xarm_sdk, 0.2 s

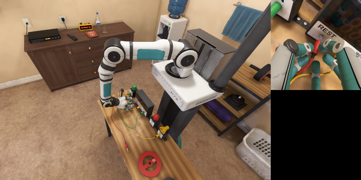R 269 -165 51, -81 -7 -58, 10 96 -25, 28, tips 0 -21 147, 21 -7 147, 13 18 147, -13 19 147, -22 -7 147. Base. Camera 555 425 931, -32 -60 -73, -91 41 6
arm.set_servo_cartesian([268.6, -164.5, 51.3, -156.4, -51.0, 155.4])
arm.set_gripper_position(149)
arm.move_thumb(0.0, -20.6, 146.9)
arm.move_index(21.0, -6.9, 147.2)
arm.move_middle(12.7, 17.8, 146.7)
arm.move_ring(-13.5, 18.6, 146.7)
arm.move_little(-21.8, -7.1, 146.6)
base.move(0.0, 0.0, 0.0)

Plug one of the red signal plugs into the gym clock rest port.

arm.set_servo_cartesian([267.8, -164.6, 50.2, -156.4, -51.0, 155.4])
arm.set_gripper_position(64)
arm.move_thumb(0.0, -15.3, 146.9)
arm.move_index(13.1, -3.8, 146.6)
arm.move_middle(8.0, 11.2, 146.6)
arm.move_ring(-8.3, 11.5, 146.5)
arm.move_little(-13.8, -4.5, 146.4)
base.move(0.0, 0.1, 0.0)
